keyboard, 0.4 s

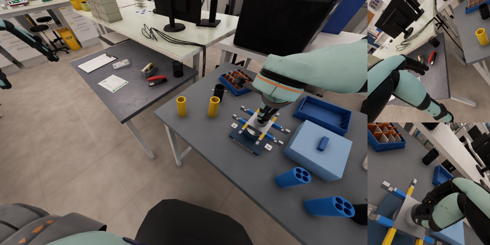R 240 312 252, -1 100 -1, 85 1 52, 23, tips 12 21 104, 18 55 105, 3 58 105. L -315 117 233, 0 100 0, -26 0 -96, 81, tips 13 10 103, 18 -89 104, 3 -90 105. Base. Camera 440, -4 80 59, 100 5 0

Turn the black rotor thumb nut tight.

R> d3 f1 e45 x15 thumb -1 -14 8 index 0 11 4 middle 0 6 3
